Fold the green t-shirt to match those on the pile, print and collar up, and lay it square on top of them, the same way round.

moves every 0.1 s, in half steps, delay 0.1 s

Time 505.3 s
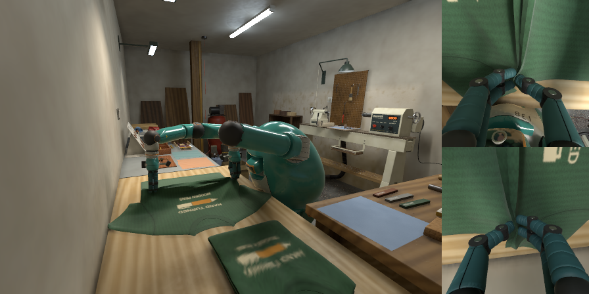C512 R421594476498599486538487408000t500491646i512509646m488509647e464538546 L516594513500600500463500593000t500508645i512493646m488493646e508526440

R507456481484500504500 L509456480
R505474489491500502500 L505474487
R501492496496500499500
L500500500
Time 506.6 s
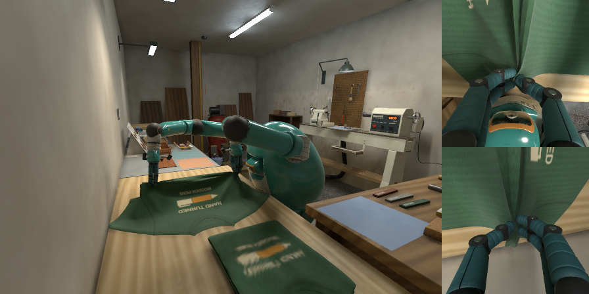C512 R423587472497597476538479410000t500491646i512509646m488509647e462534551 L517586510500600500463500593000t500508645i512493646m488493646e512521435

R506478485492500498500 L506478485
R509470482490500497500 L509470482
R509468480488500497500 L509468480e524476479
R508464477486498496500 L510464476
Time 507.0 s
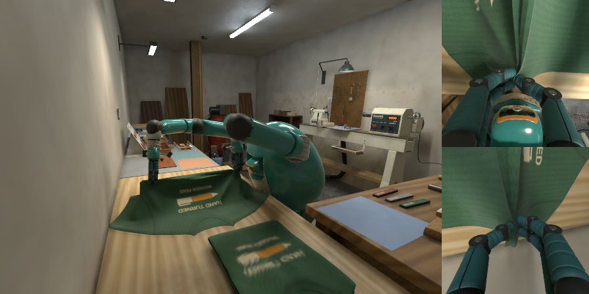C512 R424582469499596471537474411000t500491646i512509646m488509647e463533550 L519582507500600500463500593000t500508645i512493646m488493646e515519432

R509462475485498496500 L511460472
R510456471485500496500 L512456470
R511456472485500496500 L512456470
R512452468483498494500 L512454468
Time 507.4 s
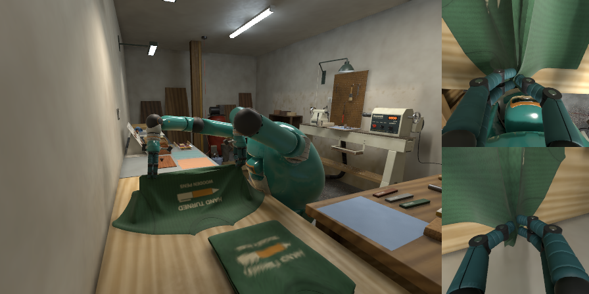C512 R426573463502592461537463415000t500492645i512509647m488509647e463531550 L521573501500600500463500593000t500508645i512493646m488493646e521514426

R512452470483498494500 L512452468
R512452468483500495500 L513450466
R513450466481500495500 L515448467
R513448466481498495500 L515448467
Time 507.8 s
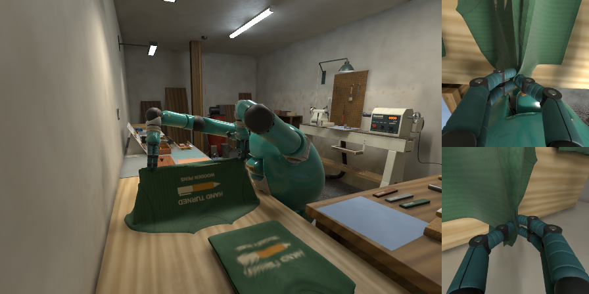C512 R429562456506586450536451420000t500492645i512509647m488510647e465528548 L524562493500600500463500593000t500507645i512493646m488493646e529511420

R513450466481498495500 L513448466
R513450466481500495500i500481490 L513448464e545482479
R512450468481500493500 L515448465
R512450468483498495500 L515450467
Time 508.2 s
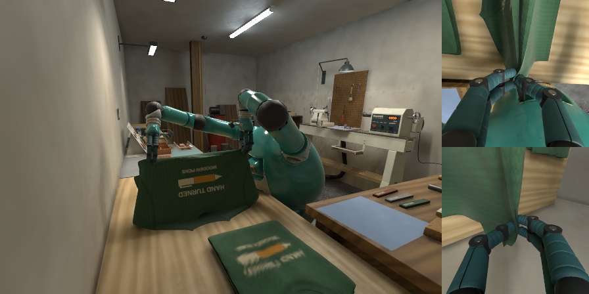C512 R432551449510578438534439429000t500492645i512509647m488510647e467526545 L527551486500600501463500593000t500507645i512493646m488493646e539508414

R512452468483498495500 L514452469
R512454468483500495500 L512452468
R512454470483500495500 L512454470
R511456472485500496500 L511458472
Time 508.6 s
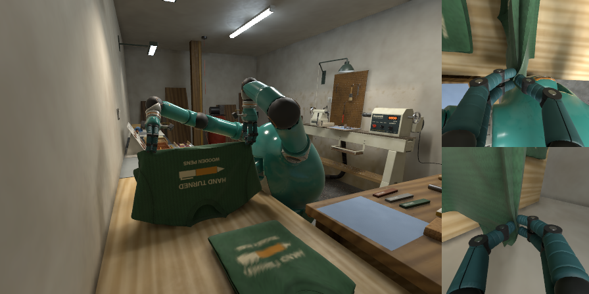C512 R435541442513569429532429437000t500492645i512509647m488510647e470524541 L530540479500600501463499593000t500507645i512493646m488493646e546506410

R509460473485500496500 L511458472
R509464475486500496500 L511462474
R508466477486498496500 L510466478
R507470479488498497500 L509470482
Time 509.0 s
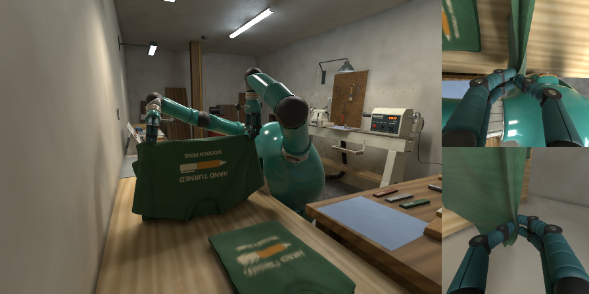C512 R437532436515561422530422445000t500493645i512509647m488510647e473522536 L532532473500600501463500593000t500507645i512493646m488493646e551505408

R508476484490500497500 L506474483
R506486491 L505486489
hold
L499500502
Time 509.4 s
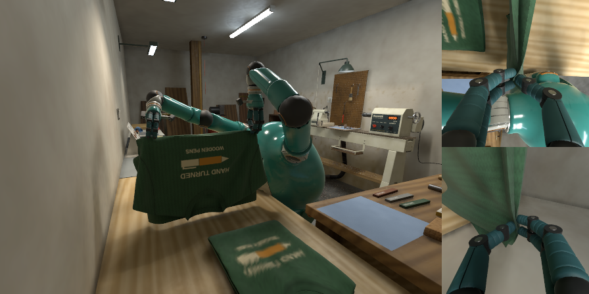C512 R439528433516556419529419450000t500493645i512509647m488510647e477521532 L533527470500600500463500593000t500507645i512493646m488493646e554505408

hold
hold
hold
hold
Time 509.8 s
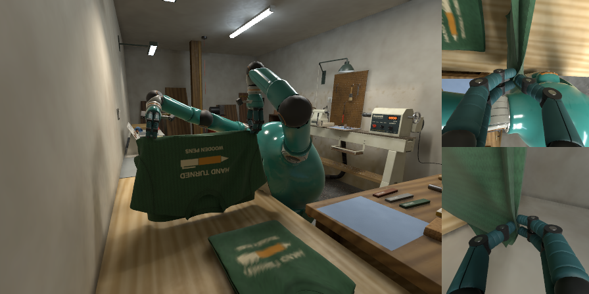C512 R439528433516556419529419450000t500493645i512509647m488510647e477521532 L533527470500600500463500593000t500507645i512493646m488493646e554505408

hold
hold
hold
hold
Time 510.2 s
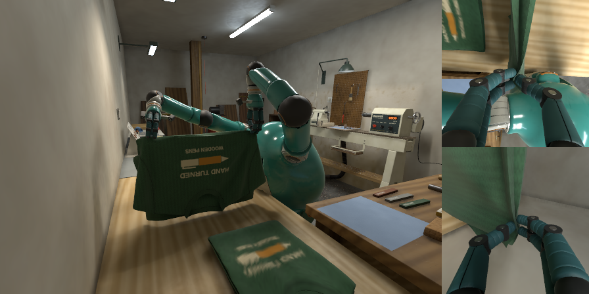C512 R439528433516556419529419450000t500493645i512509647m488510647e477521532 L533527470500600500463500593000t500507645i512493646m488493646e554505408

hold
hold
hold
hold
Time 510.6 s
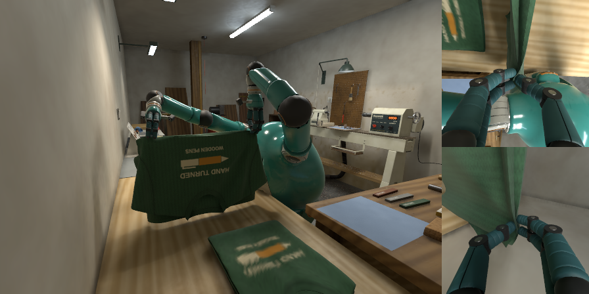C512 R439528433516556419529419450000t500493645i512509647m488510647e477521532 L533527470500600500463500593000t500507645i512493646m488493646e554505408

hold
hold
hold
hold
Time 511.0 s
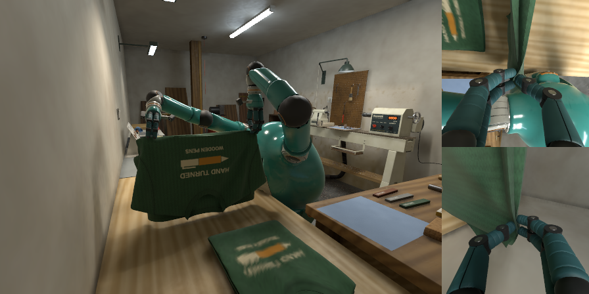C512 R439528433516556419529419450000t500493645i512509647m488510647e477521532 L533527470500600500463500593000t500507645i512493646m488493646e554505408

hold
hold
hold
hold
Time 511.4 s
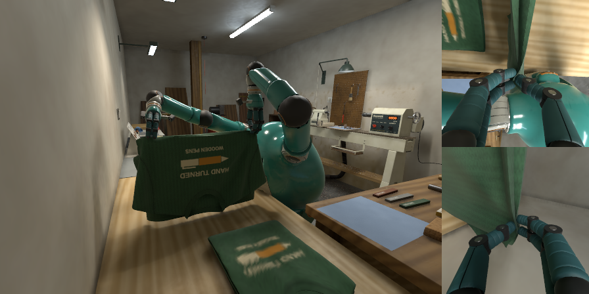C512 R439528433516556419529419450000t500493645i512509647m488510647e477521532 L533527470500600500463500593000t500507645i512493646m488493646e554505408

hold
hold
hold
hold
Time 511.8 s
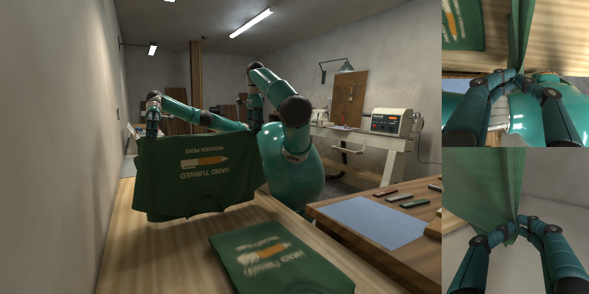C512 R439528433516556419529419450000t500493645i512509647m488510647e477521532 L533527470500600500463500593000t500507645i512493646m488493646e554505408

hold
hold
hold
hold
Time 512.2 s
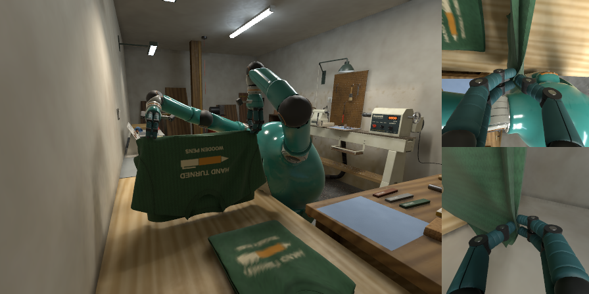C512 R439528433516556419529419450000t500493645i512509647m488510647e477521532 L533527470500600500463500593000t500507645i512493646m488493646e554505408

hold
hold
hold
hold
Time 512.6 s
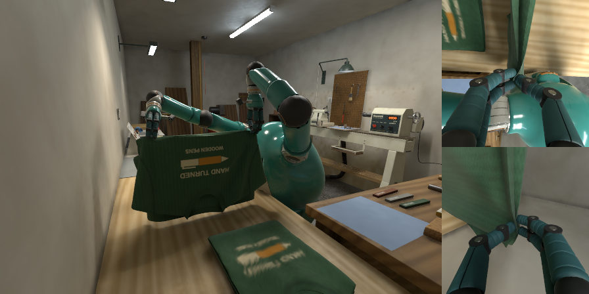C512 R439528433516556419529419450000t500493645i512509647m488510647e477521532 L533527470500600500463500593000t500507645i512493646m488493646e554505408

hold
hold
hold
hold
R494506507501500498500 L496506507e501494502
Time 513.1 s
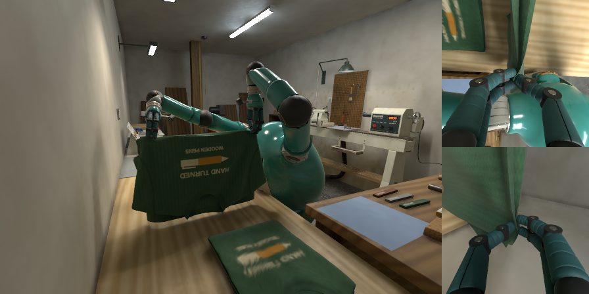C512 R439528433516556419529419450000t500493645i512509647m488510647e477521532 L533527470500600500463500593000t500507645i512493646m488493646e554505408

R490514514502500499500 L494514517
R490520522504500501500 L492520523
R490522524504500501500 L490524524
R489524526504500499500 L490524524
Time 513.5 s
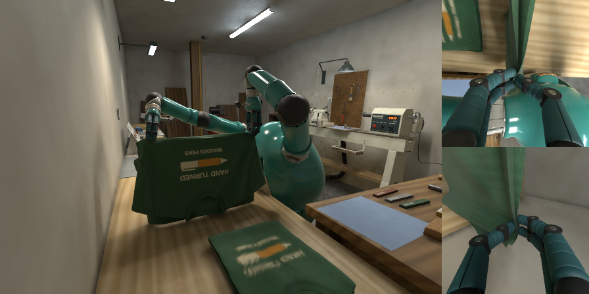C512 R437531437516558420529420448000t500493645i512509647m488510647e473522536 L532531474500600500463500593000t500507645i512493646m488493646e552504409

R489524526506498500500 L489524526
R488526530506498500500 L488526530
R488524532506500502500 L487524534
R484524537506500502500 L487522536
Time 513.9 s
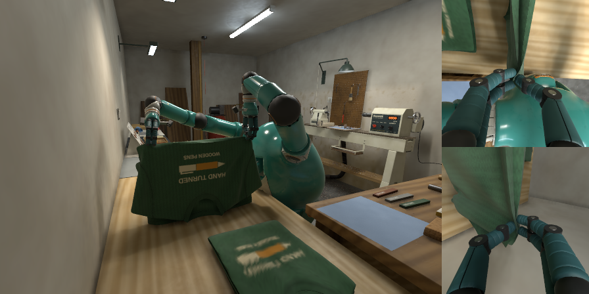C512 R434537443517561423529422445000t500493645i512509647m488510647e468525543 L529536480500600500463500593000t500507645i512493646m488493646e547504411

R486522538506500500500 L486524538
R486524540506500500500 L486524540
R483526541506498500500e485502533 L483524541
R483526543506498500500 L483526543
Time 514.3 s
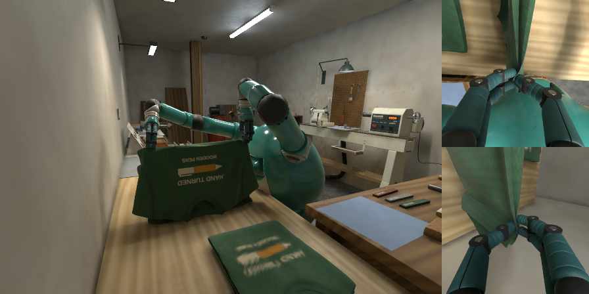C512 R431542451517565426530425441000t500493645i512509647m488510647e464527551 L526541488501600500463500593000t500507645i512493646m488493646e539503416

R483526543508500500500 L482528545
R482528545508500500500 L482528545e469496531
R482528545508498500500 L482528545
R482530545508498500500 L482530547
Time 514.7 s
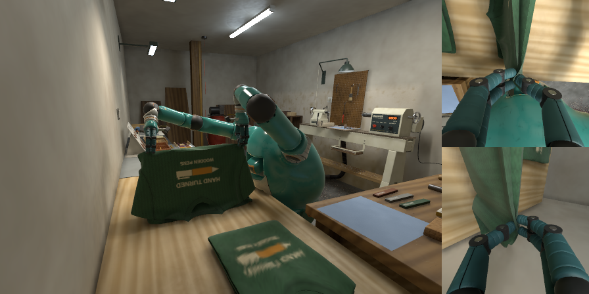C512 R427548460517569430530428437000t500492645i512509647m488510647e461528558 L522548498500600500463500593000t500507645i512493646m488493646e532503424

R482530545508500500500 L482532545
R482536545508500500500 L483534543
R483538541506500500500 L483538543
R483542541506500500500 L483542543
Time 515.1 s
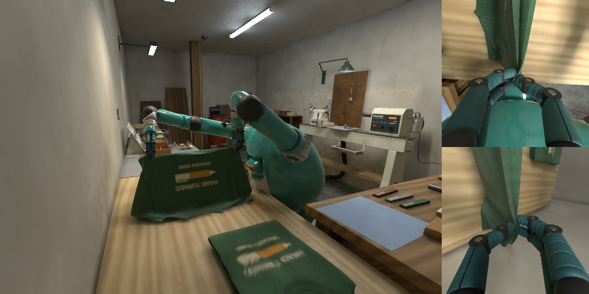C512 R423555470517573434531432433000t500492645i512509647m488510647e459531565 L518555507500600500463500593000t500507645i512493646m488493646e524504432

R485542542508498502500 L485542543
R483542543508498500500 L485540542
R483542543508500500500 L483542541
R483542543508500500500 L483542543
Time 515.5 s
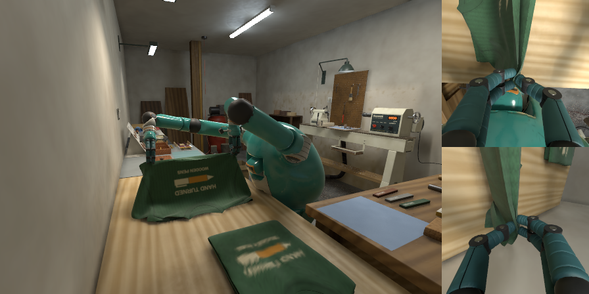C512 R420564479518576438531436430000t500492645i512509647m488510647e457534571 L515564517500600500463500593000t500507645i512493646m488493646e517507441

R483540541508500500500 L483542543e476512543
R485542542506500500500 L483542541
R485542542506498500500 L483542541
R483542541508498500500 L483540543
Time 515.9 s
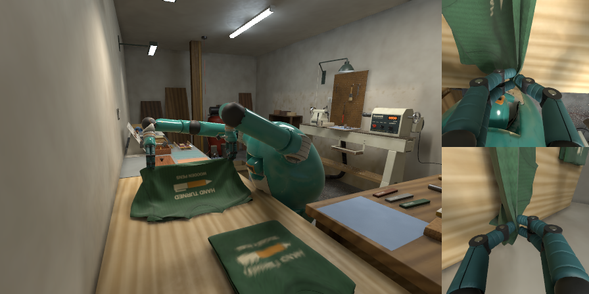C512 R416574488518579442531439427000t500492645i512509647m488510647e456538577 L511573526501600500463500593000t500507645i512493646m488493646e511510450

R483540541508500500500 L485540542
R483540541508500500500 L485540542
R483540541508500502500 L483540541
R484538539508500502500 L484540539
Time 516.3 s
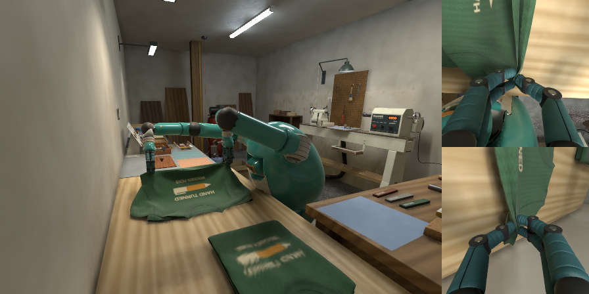C512 R413583497518583447532444424000t500492645i512509646m488510647e456541580 L507582535500600500463501593000t500507645i512493646m488493646e506515459

R486538538506498500500 L486540540
R486538538506498500500 L486538538
R484538537506500500500 L486536538
R484536537506500500500 L484534537
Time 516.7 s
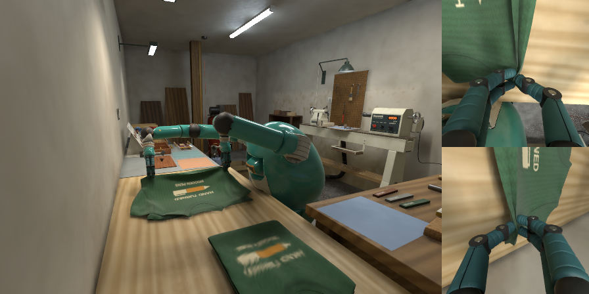C512 R409591506518585451533448421000t500492645i512509646m488510647e456544583 L504591543500600500463500593000t500507645i512493646m488493646e503520468

R487534536506500500500 L485536535
R487534534508500502500 L487534534
R488534532508500502500 L487532534
R488530532 L488530532
